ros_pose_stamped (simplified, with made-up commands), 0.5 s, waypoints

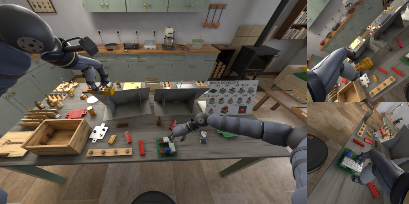R 442 -148 91, 0 0 -100, 0 100 0, 43, tips 15 17 124, 24 75 125, 6 76 125, -10 41 61, -22 40 55. L 460 204 483, 0 0 -100, -99 14 0, 25, tips 15 -25 125, 23 -66 124, 7 -66 124, -10 -43 56, -22 -42 51. Base. Head 0 43. Camera 133 1 711, 73 0 -68, 0 -100 0
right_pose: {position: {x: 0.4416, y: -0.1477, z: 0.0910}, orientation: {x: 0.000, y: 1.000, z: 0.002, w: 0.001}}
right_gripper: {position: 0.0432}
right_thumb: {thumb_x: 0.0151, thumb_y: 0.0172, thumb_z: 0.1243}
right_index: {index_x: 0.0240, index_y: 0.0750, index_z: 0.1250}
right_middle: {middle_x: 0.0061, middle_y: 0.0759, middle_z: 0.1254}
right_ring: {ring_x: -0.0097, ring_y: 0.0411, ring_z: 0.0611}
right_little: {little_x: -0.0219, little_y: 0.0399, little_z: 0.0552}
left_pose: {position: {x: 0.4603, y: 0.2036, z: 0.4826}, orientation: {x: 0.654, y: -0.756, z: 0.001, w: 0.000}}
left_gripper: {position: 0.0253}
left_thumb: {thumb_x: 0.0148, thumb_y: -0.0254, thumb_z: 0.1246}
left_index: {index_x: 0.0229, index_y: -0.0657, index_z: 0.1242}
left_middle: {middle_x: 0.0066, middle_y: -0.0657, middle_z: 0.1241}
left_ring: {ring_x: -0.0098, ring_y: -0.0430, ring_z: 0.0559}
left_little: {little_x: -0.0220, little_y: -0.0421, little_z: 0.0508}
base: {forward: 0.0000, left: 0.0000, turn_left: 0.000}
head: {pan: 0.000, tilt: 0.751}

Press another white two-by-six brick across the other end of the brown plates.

right_pose: {position: {x: 0.4940, y: -0.3269, z: 0.0955}, orientation: {x: 0.161, y: 0.987, z: 0.001, w: -0.001}}
right_gripper: {position: 0.0435}
right_thumb: {thumb_x: 0.0147, thumb_y: 0.0171, thumb_z: 0.1243}
right_index: {index_x: 0.0238, index_y: 0.0755, index_z: 0.1250}
right_middle: {middle_x: 0.0061, middle_y: 0.0760, middle_z: 0.1254}
right_ring: {ring_x: -0.0097, ring_y: 0.0410, ring_z: 0.0650}
right_little: {little_x: -0.0207, little_y: 0.0386, little_z: 0.0587}
left_pose: {position: {x: 0.4600, y: 0.2025, z: 0.4829}, orientation: {x: 0.654, y: -0.756, z: 0.000, w: 0.000}}
left_gripper: {position: 0.0105}
left_thumb: {thumb_x: 0.0181, thumb_y: -0.0595, thumb_z: 0.1116}
left_index: {index_x: 0.0211, index_y: -0.0491, index_z: 0.1185}
left_middle: {middle_x: 0.0057, middle_y: -0.0497, middle_z: 0.1171}
left_ring: {ring_x: -0.0099, ring_y: -0.0432, ring_z: 0.0558}
left_little: {little_x: -0.0216, little_y: -0.0421, little_z: 0.0507}
head: {pan: 0.002, tilt: 0.751}
